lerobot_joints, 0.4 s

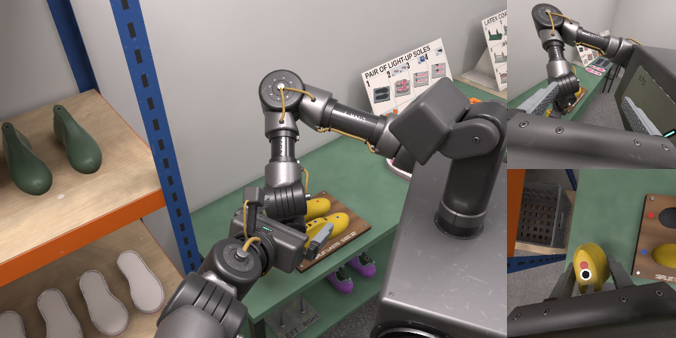R joints 105 6 -121 128 -71 -23 40, 448 -120 107, 37 -6 -93, -16 -99 0, 53. L joints 137 51 -114 144 0 14 -70, 298 42 475, -10 -94 -33, -99 14 -9, 110. Torso joints 783. Base. Camera 97 551 1019, 36 -69 -62, -91 -41 -8
{"right_j1.pos": 105.5, "right_j2.pos": 5.6, "right_j3.pos": -121.4, "right_j4.pos": 128.4, "right_j5.pos": -71.0, "right_j6.pos": -22.7, "right_j7.pos": 39.8, "right_grip.pos": 48, "left_j1.pos": 137.0, "left_j2.pos": 51.2, "left_j3.pos": -113.7, "left_j4.pos": 144.0, "left_j5.pos": 0.0, "left_j6.pos": 13.8, "left_j7.pos": -69.9, "left_grip.pos": 100, "t1.pos": 782.7, "forward.pos": 0.0, "left.pos": 0.0, "turn_left.pos": 0.0}

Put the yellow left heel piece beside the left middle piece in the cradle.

{"right_j1.pos": 107.8, "right_j2.pos": 6.0, "right_j3.pos": -119.8, "right_j4.pos": 129.7, "right_j5.pos": -71.5, "right_j6.pos": -20.0, "right_j7.pos": 40.4, "right_grip.pos": 37, "left_j1.pos": 137.1, "left_j2.pos": 51.2, "left_j3.pos": -113.7, "left_j4.pos": 144.0, "left_j5.pos": -0.1, "left_j6.pos": 13.8, "left_j7.pos": -69.9, "left_grip.pos": 100, "t1.pos": 782.7, "forward.pos": 0.0, "left.pos": 0.0, "turn_left.pos": 0.0}
